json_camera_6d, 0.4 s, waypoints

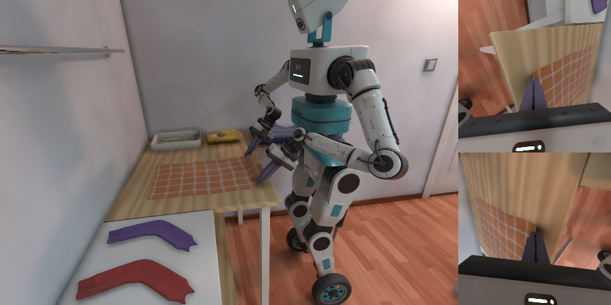R 98 10 1270, -53 84 10, 82 48 32, 2. L 132 119 1014, -58 71 41, -82 -49 -31, 2. Base. Camera 1322, -6 -92 -40
{"right": {"position": [0.098, 0.010, 1.270], "rotation": [-0.217, -0.248, 0.944, 0.817, 0.483, 0.315], "gripper": 0.002}, "left": {"position": [0.132, 0.119, 1.014], "rotation": [0.018, 0.514, -0.858, -0.817, -0.487, -0.308], "gripper": 0.002}, "base": [0.000, 0.000, 0.000]}

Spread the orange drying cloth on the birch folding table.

{"right": {"position": [0.099, 0.008, 1.270], "rotation": [-0.212, -0.246, 0.946, 0.840, 0.449, 0.305], "gripper": 0.018}, "left": {"position": [0.132, 0.118, 1.012], "rotation": [0.024, 0.519, -0.855, -0.840, -0.453, -0.299], "gripper": 0.018}, "base": [0.000, 0.000, 0.000]}
